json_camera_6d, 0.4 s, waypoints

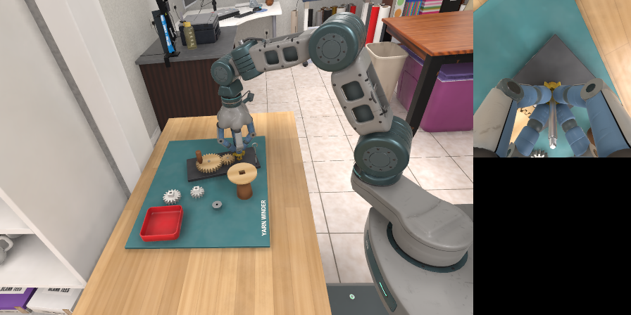R 4 -36 899, 11 77 62, 18 60 -78, 11, tips 0 -15 156, 15 0 156, 0 15 156, -15 0 156. Base. Camera 607, -10 -78 -62
{"arm": {"position": [0.004, -0.036, 0.899], "rotation": [0.978, -0.193, 0.074, 0.178, 0.604, -0.777], "gripper": 0.011, "thumb": [0.000, -0.015, 0.156], "index": [0.015, 0.000, 0.156], "middle": [0.000, 0.015, 0.156], "ring": [-0.015, 0.000, 0.156]}, "base": [0.000, 0.000, 0.000]}

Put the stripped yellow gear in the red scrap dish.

{"arm": {"position": [-0.013, -0.106, 0.832], "rotation": [0.978, -0.194, 0.074, 0.179, 0.603, -0.777], "gripper": 0.000, "thumb": [0.000, -0.007, 0.152], "index": [0.001, 0.000, 0.149], "middle": [0.000, 0.002, 0.149], "ring": [-0.001, 0.000, 0.149]}, "base": [0.000, 0.000, 0.000]}
